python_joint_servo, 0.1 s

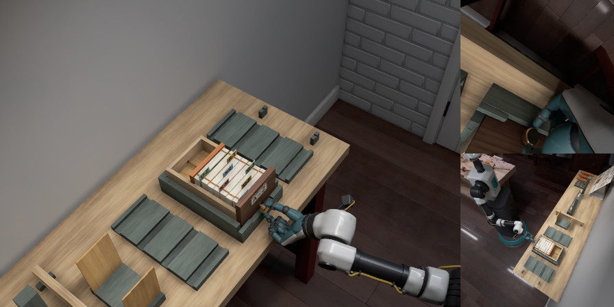R joints 3 14 98 0 -47 -152, 543 -378 918, 95 -30 0, 5 14 -99, 16, tips 15 25 124, 15 68 125, 7 44 63, -10 42 57, -22 41 51. Torso joints 416. Base. Camera 305 369 2123, 26 -58 -78, -94 -34 -6
arm.servo_j([0.044, 0.238, 1.703, -0.007, -0.827, -2.648])
arm.gripper.move(0.016)
arm.move_thumb(0.015, 0.025, 0.124)
arm.move_index(0.015, 0.068, 0.125)
arm.move_middle(0.007, 0.044, 0.063)
arm.move_ring(-0.010, 0.042, 0.057)
arm.move_little(-0.022, 0.041, 0.051)
torso.move(0.416)
base.move(0.000, 0.000, 0.000)

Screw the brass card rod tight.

arm.servo_j([0.095, 0.105, 1.564, -0.497, -0.856, -2.779])
arm.move_middle(0.007, 0.042, 0.070)
arm.move_ring(-0.010, 0.040, 0.062)
arm.move_little(-0.022, 0.039, 0.056)
